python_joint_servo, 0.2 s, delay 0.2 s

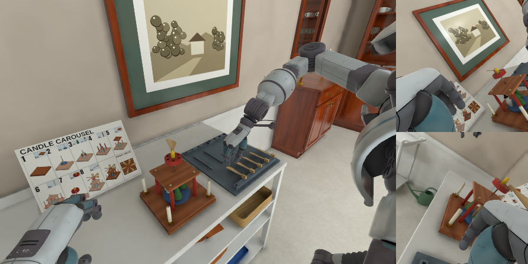R joints 132 43 -122 127 69 -27 25, 552 9 141, 3 7 -100, 35 93 8, 14, tips 21 34 153, 23 83 155, 8 54 92. L joints 28 50 43 99 104 -89 -46, 559 600 294, 37 -35 -86, -61 60 -51, 62, tips 22 -17 153, 30 -99 154, 6 -99 154. Torso joints 448. Camera 224 640 664, 56 -68 -47, -77 -63 -2
right.servo_j([2.308, 0.753, -2.131, 2.221, 1.199, -0.466, 0.440])
right.gripper.move(0.014)
right.move_thumb(0.021, 0.034, 0.153)
right.move_index(0.023, 0.083, 0.155)
right.move_middle(0.008, 0.054, 0.092)
left.servo_j([0.497, 0.875, 0.748, 1.723, 1.811, -1.548, -0.804])
left.gripper.move(0.062)
left.move_thumb(0.022, -0.017, 0.153)
left.move_index(0.030, -0.099, 0.154)
left.move_middle(0.006, -0.099, 0.154)
torso.move(0.448)

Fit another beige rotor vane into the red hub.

right.servo_j([2.241, 0.854, -2.178, 2.257, 1.238, -0.434, 0.226])
left.servo_j([0.497, 0.876, 0.747, 1.721, 1.811, -1.548, -0.805])
left.move_index(0.030, -0.100, 0.155)
left.move_middle(0.006, -0.099, 0.155)
